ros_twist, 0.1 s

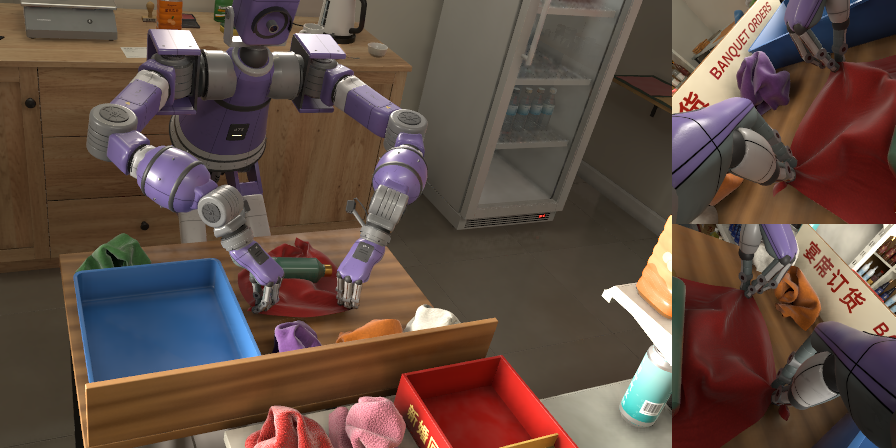R 642 -110 33, 2 1 -100, 76 65 2, 0, tips 15 40 126, 21 53 126, 4 50 126, -13 47 122. L 670 65 33, 2 -2 -100, -65 76 -2, 0, tips 14 -40 125, 21 -51 126, 3 -48 126, -12 -47 121. Base. Camera 1686 -533 927, -75 40 -52, 38 91 16

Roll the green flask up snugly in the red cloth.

right_twist: {linear: {x: -0.043, y: -0.002, z: 0.068}, angular: {x: 0.06, y: -0.07, z: -0.06}}
right_gripper: {position: 0.000}
right_thumb: {thumb_x: 0.000, thumb_y: 0.000, thumb_z: 0.000}
right_index: {index_x: 0.000, index_y: 0.000, index_z: 0.000}
right_middle: {middle_x: 0.000, middle_y: 0.000, middle_z: 0.000}
right_ring: {ring_x: 0.000, ring_y: 0.000, ring_z: 0.000}
left_twist: {linear: {x: -0.026, y: 0.002, z: 0.067}, angular: {x: -0.07, y: -0.03, z: 0.00}}
left_gripper: {position: 0.000}
left_thumb: {thumb_x: 0.000, thumb_y: 0.000, thumb_z: 0.000}
left_index: {index_x: 0.000, index_y: 0.000, index_z: 0.000}
left_middle: {middle_x: 0.000, middle_y: 0.000, middle_z: 0.000}
left_ring: {ring_x: 0.000, ring_y: 0.000, ring_z: 0.000}
cmd_vel: {linear: {x: 0.000, y: 0.000}, angular: {z: 0.00}}
